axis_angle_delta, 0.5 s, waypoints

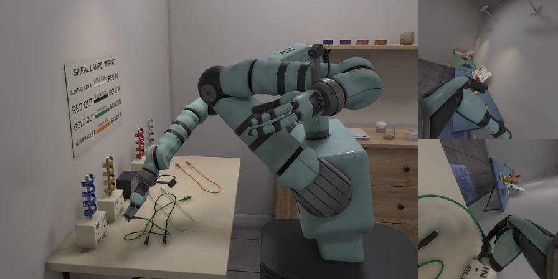R 579 -11 99, 48 0 -88, 1 100 0, 2, tips 15 27 91, 15 48 91, 5 37 55. L 216 380 509, 95 -5 -30, -4 -100 4, 81, tips 13 10 103, 18 -89 104, 3 -89 105. Base. Camera 220 1022 659, 11 -95 -28, -99 -11 0

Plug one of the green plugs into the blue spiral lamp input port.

right position: 3.2 -1.2 -2.0; gripper: 0.0; thumb: 0.0 0.3 -0.1; index: 0.0 -0.3 -0.2; middle: 0.0 0.0 0.0
left position: 0.1 0.0 -0.1; thumb: 0.0 0.0 0.0
